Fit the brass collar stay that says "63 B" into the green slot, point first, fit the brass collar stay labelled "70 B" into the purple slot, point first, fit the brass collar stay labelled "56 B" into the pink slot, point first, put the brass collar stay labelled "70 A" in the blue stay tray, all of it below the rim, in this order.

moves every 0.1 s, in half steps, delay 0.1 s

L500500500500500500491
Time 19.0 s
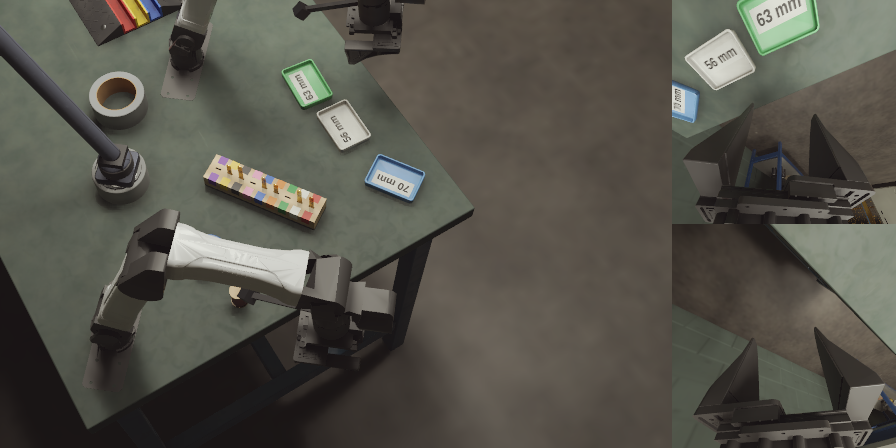C563 R500843367497600500514500599075 L521842514499600499513501599075

L495500479499502498500
L486498446498506494482
L479498415498508490500
L471494393498510487472
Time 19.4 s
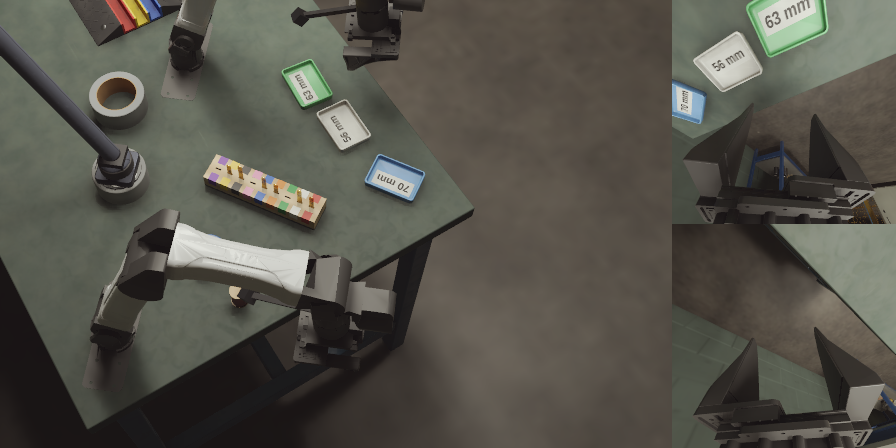C563 R500843367497600500514500599075 L519843506501600499516501599075

L470490384498510487500
L469490380497512485466
L471494379497512485500
L473498375498512487490
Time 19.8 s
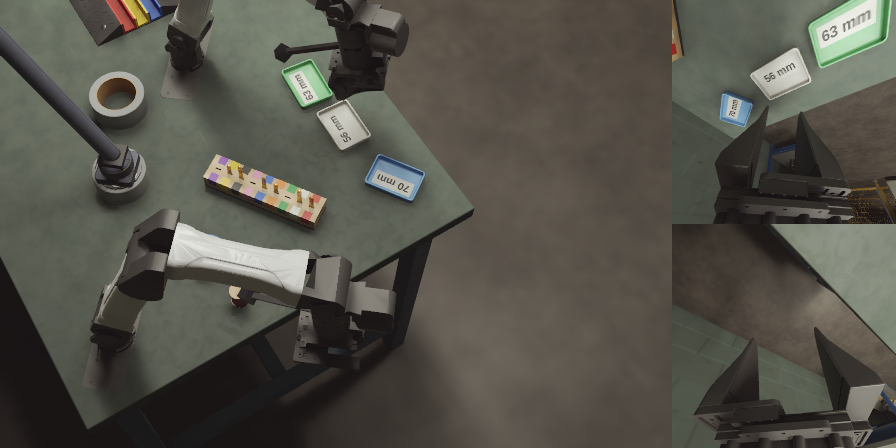C563 R500843367497600500514500599075 L514843484509600496525502597039

L475498374498510487500
L478500371498510487491
L478502371496510488500
L475506371496512488500
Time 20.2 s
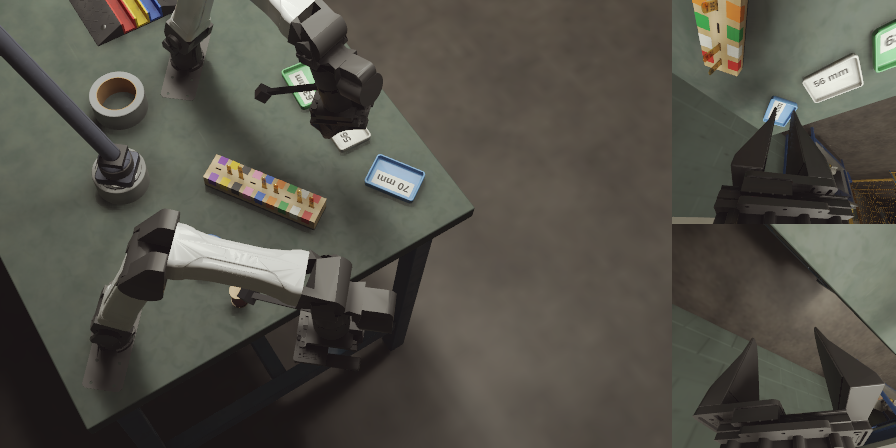C563 R500843367497600500514500599075 L509842462516598493532501595020

L473508377499512488500
L470510384499510488500
L474512401500508490500
L478512420500508493500
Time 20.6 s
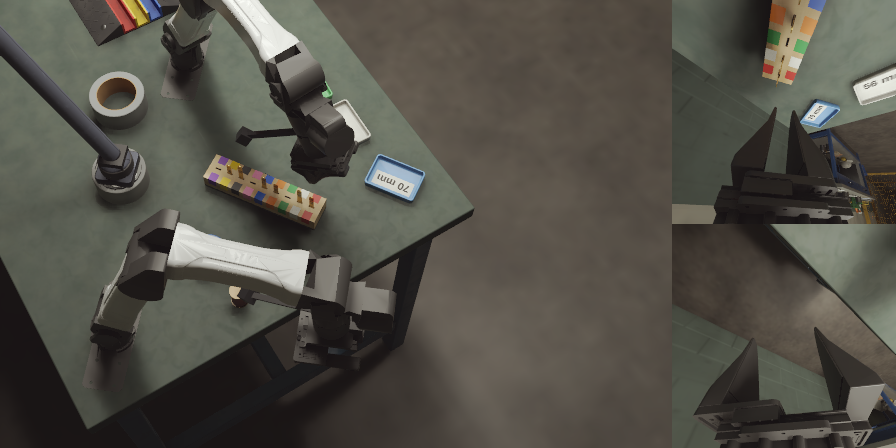C563 R500843367497600500514500599075 L503843441522597490539501592020

L485510444
L492508471500502497500
hold
hold
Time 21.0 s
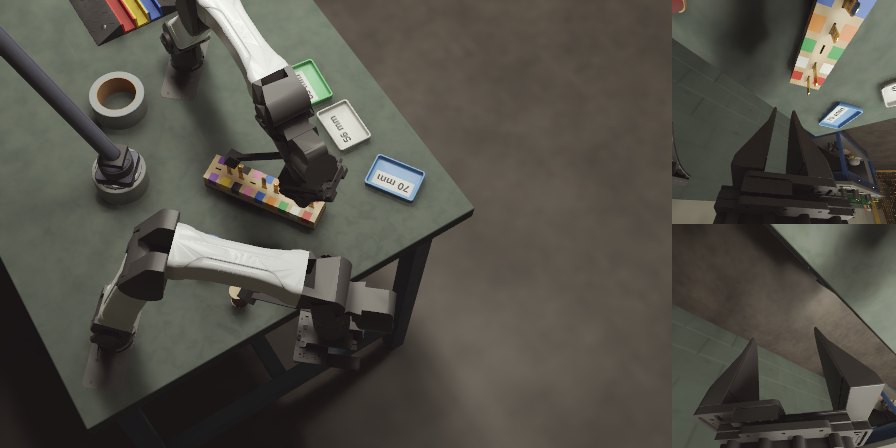C563 R500843367497600500514500599075 L501844434523597489542500591020

L506508501503500500500
L510520525509500509500
L512532545513504515500
L516542550511504516500
L513544540509504513500
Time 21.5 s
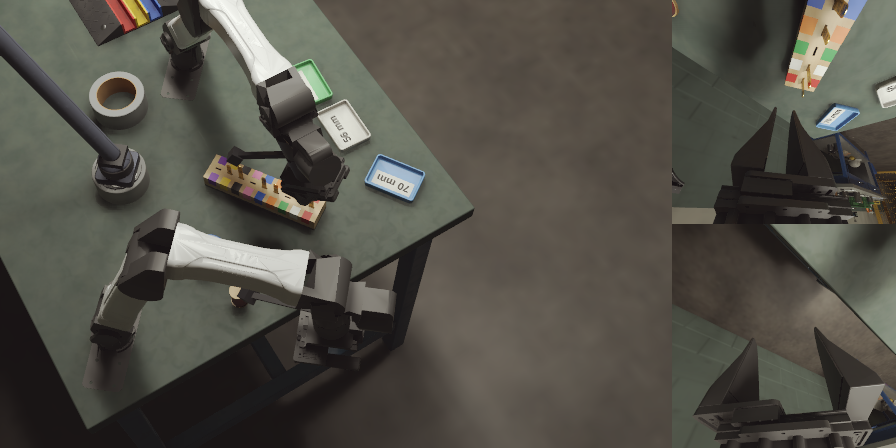C563 R500843367497600500514500599075 L503846439519598492543499590020

L506536523
L503520508502502506500
L501514502501500504500
hold
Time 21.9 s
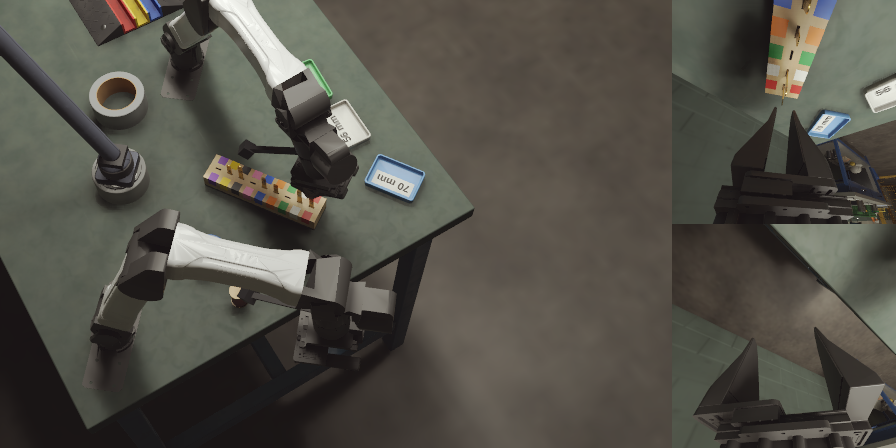C563 R500843367497600500514500599075 L504850442515599495544498590020

L498514501
L495526496
L490540492501502504493
L490540492
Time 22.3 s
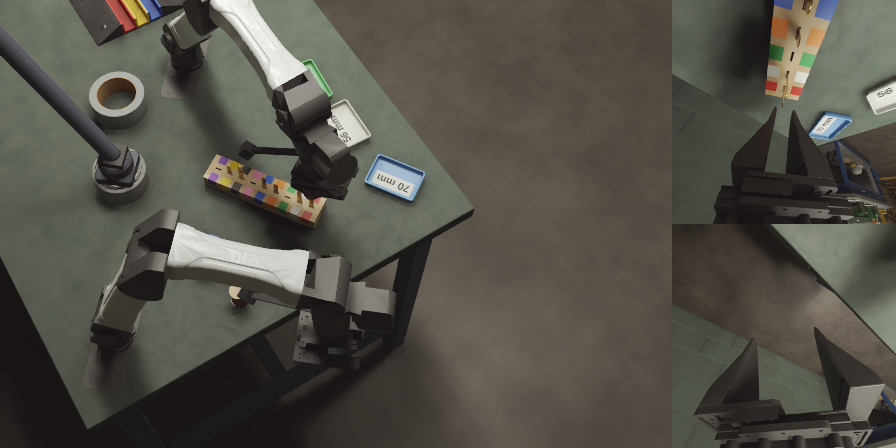C563 R500843367497600500514500599075 L504852442514599495544499590013

L491534494
hold
hold
L493518497
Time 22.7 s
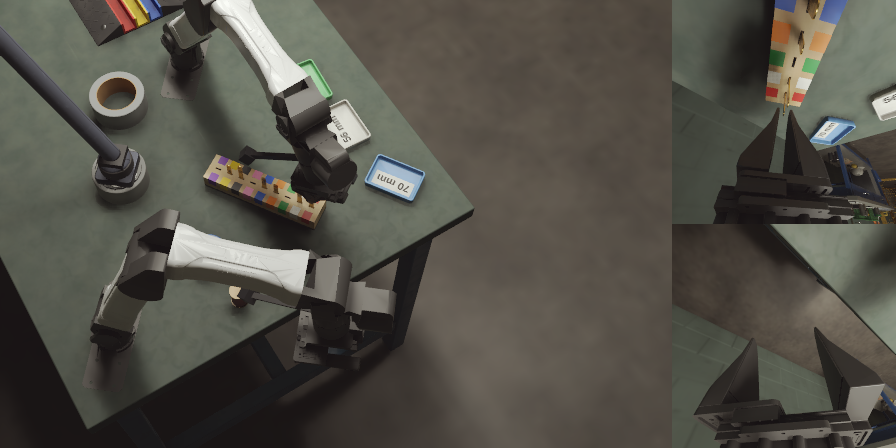C563 R500843367497600500514500599075 L503855441514599494544499590013

L493518497502500503487
hold
hold
hold
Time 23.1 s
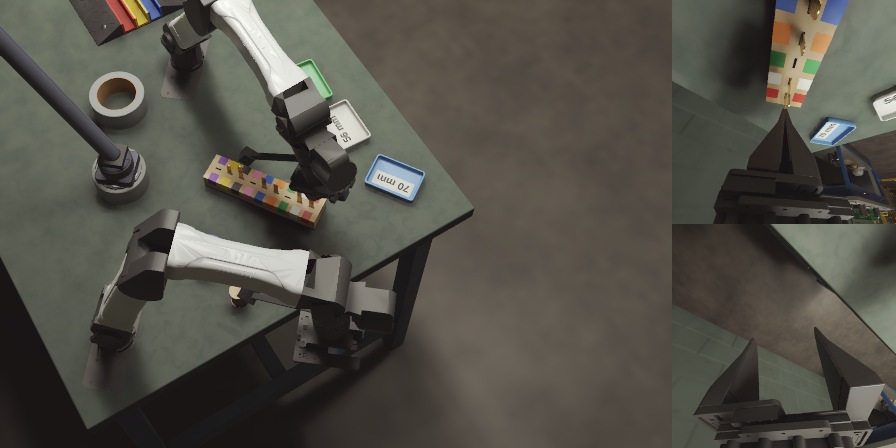C563 R500843367497600500514500599075 L503855441514599494544499590000

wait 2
L495492496501500502500
L497472495
L498454497
L498448501
L498454518498500501500
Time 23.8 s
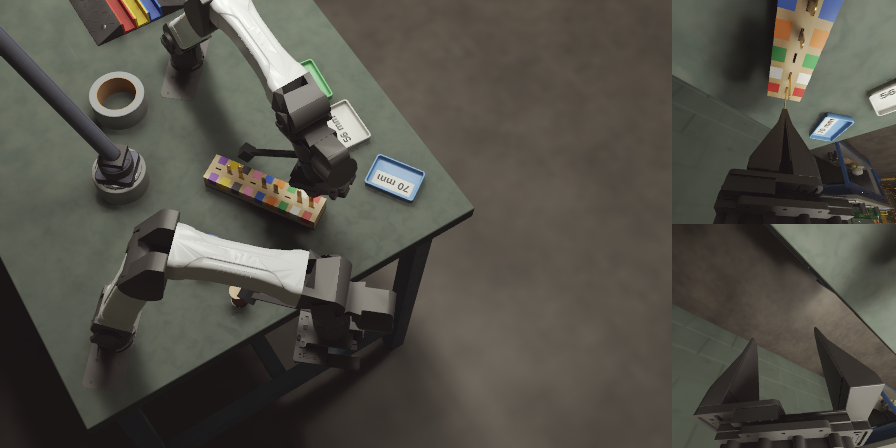C563 R500843367497600500514500599075 L504849441514599495544499590000

L493468535497500500500
L476478539
L459482532498500497500
L453486513499498496500
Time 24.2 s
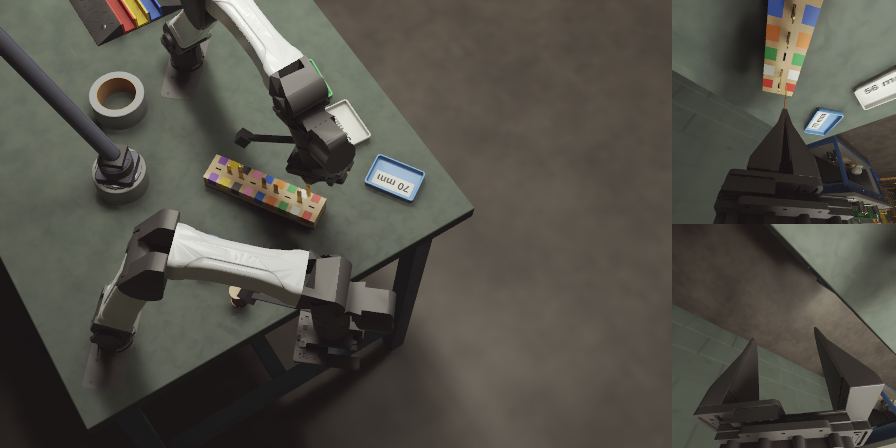C563 R500843367497600500514500599075 L501845447514599495544499590000

L452492497
L462506488
L475516493
L489514498
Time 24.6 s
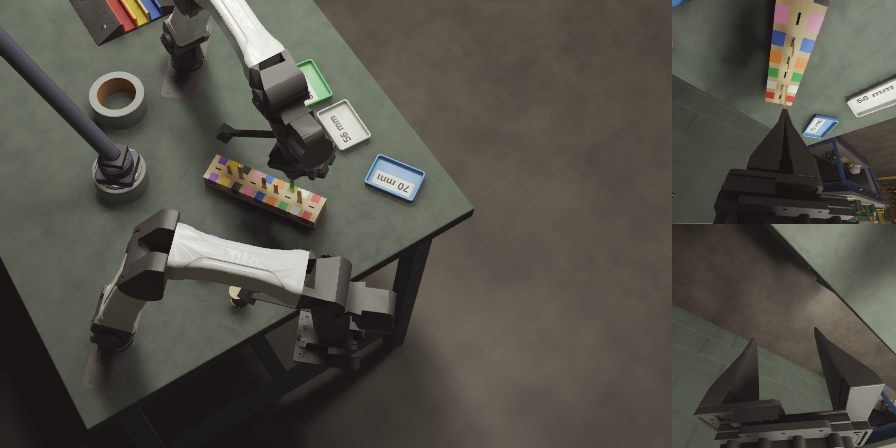C563 R500843367497600500514500599075 L494846446515599495544498590000

L496502501
L498494501498500497500
hold
hold
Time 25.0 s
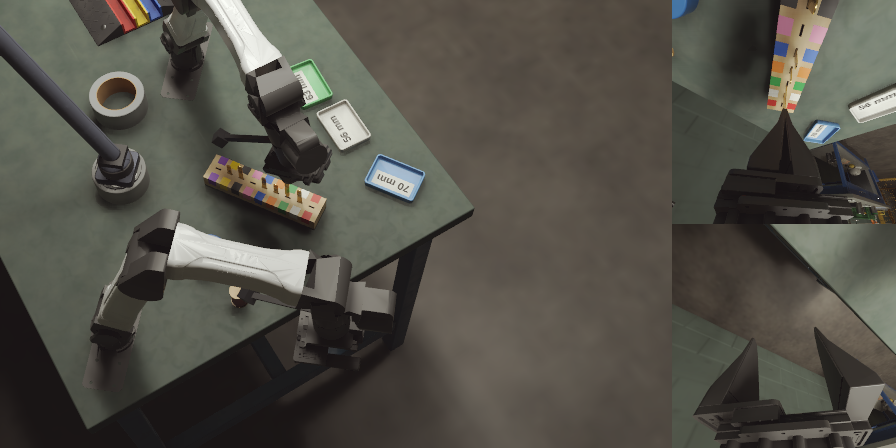C563 R500843367497600500514500599075 L493848446514599495544498590000

L500492500499504496500
L500494500499506496500
L501500502
L501506502499504498500
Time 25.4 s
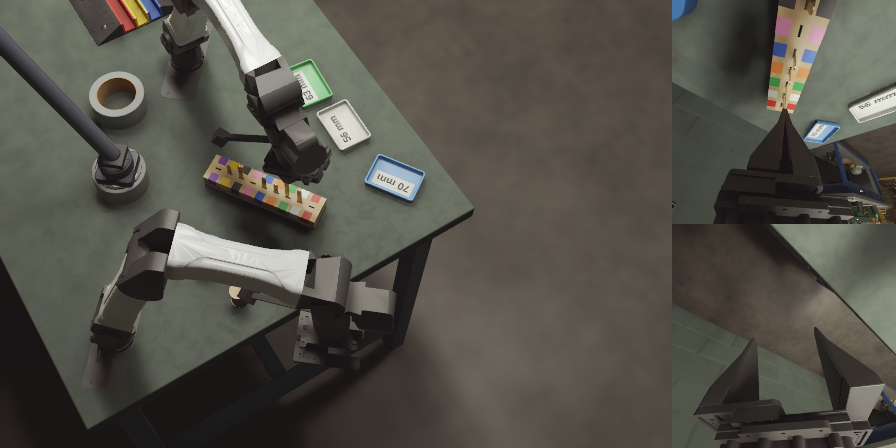C563 R500843367497600500514500599075 L493848447515599495545498589000

L500512500499500498500
L499514498498498497500
L498520501498496497500
L500522503
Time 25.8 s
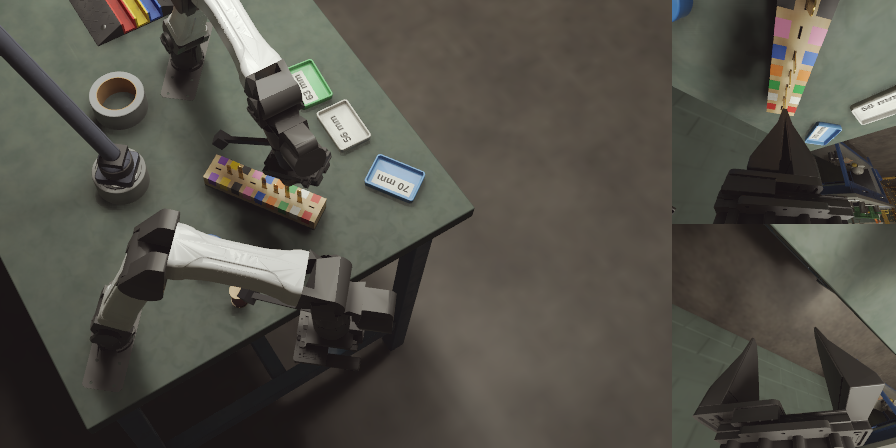C563 R500843367497600500514500599075 L493851446515599495545498589000

L500520503
L498516501
L498508501499498498500
hold
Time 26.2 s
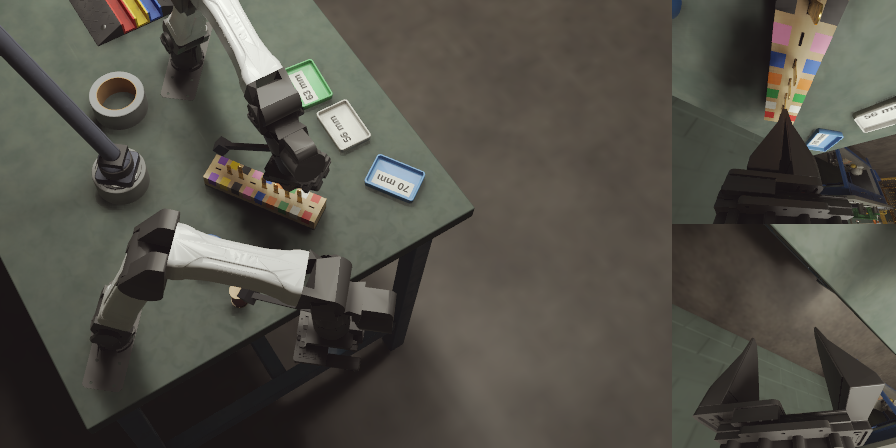C563 R500843367497600500514500599075 L493855447515599495545498590000

L498504501
hold
L498504501499498498520
hold
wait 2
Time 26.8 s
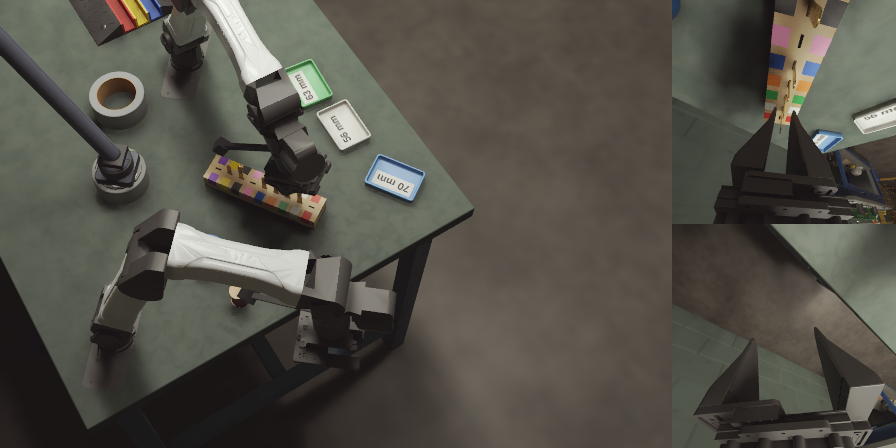C563 R500843367497600500514500599075 L492855447515599495544498590020

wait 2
L494468502
L483440504498500497500
L455438517498500497500
L429456528497500495500
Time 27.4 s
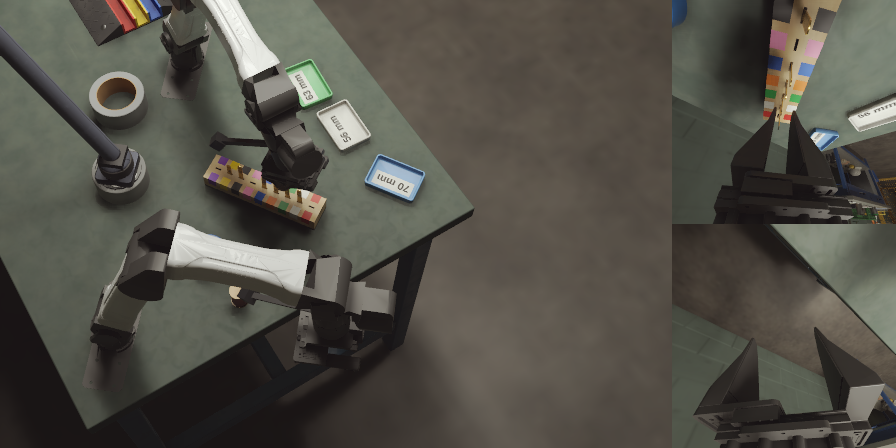C563 R500843367497600500514500599075 L489850449515599496544497590020

L414476538499498496500
L415490543
L434504534
L452516529
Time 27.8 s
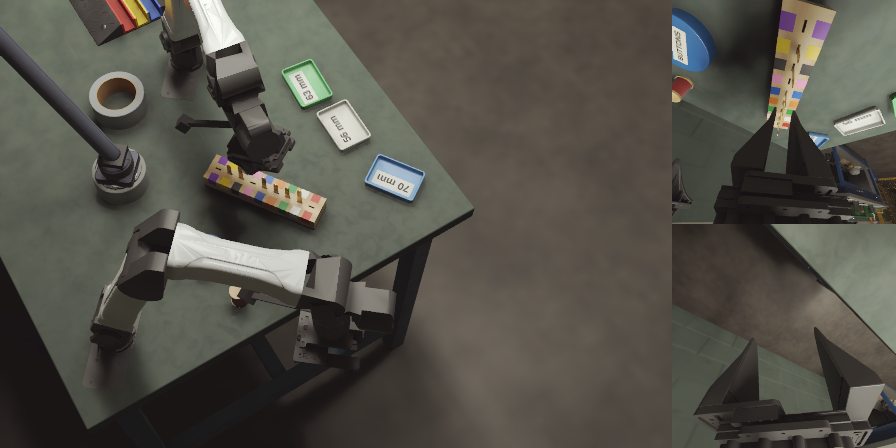C563 R500843367497600500514500599075 L474848455516599495544497590020

L473514517
hold
hold
hold
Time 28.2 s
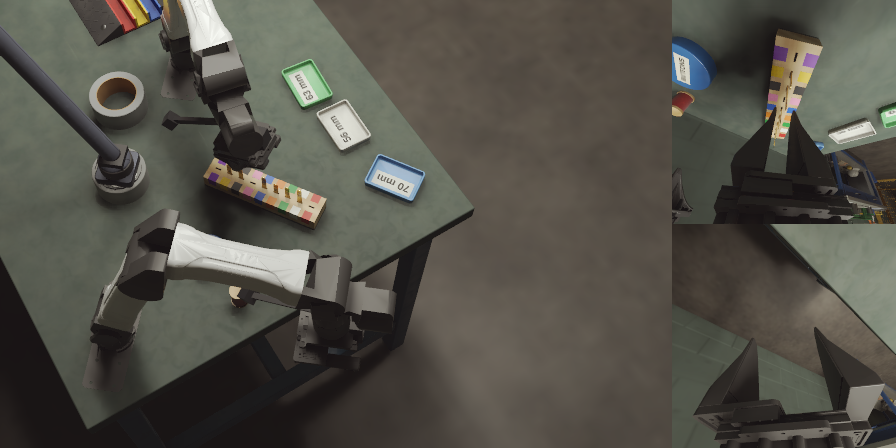C563 R500843367497600500514500599075 L471850457515599496544497590020

L502510503500500497500
L505524507502500496493
L502532506
L501530504503500498500
L502522503
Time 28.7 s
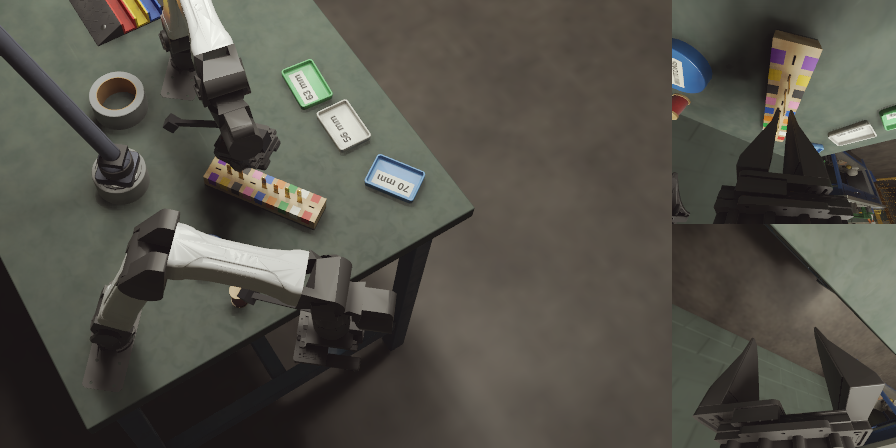C563 R500843367497600500514500599075 L471854457516599497544496590013

L501514502503500500500
hold
L500512503503500500487
hold
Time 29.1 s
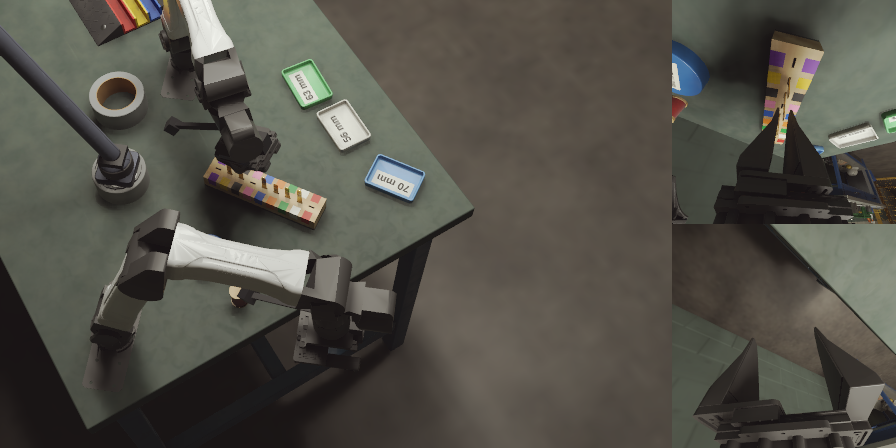C563 R500843367497600500514500599075 L472854457517599497544496590012

hold
hold
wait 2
L500484500500500500500
L503458498498500497500
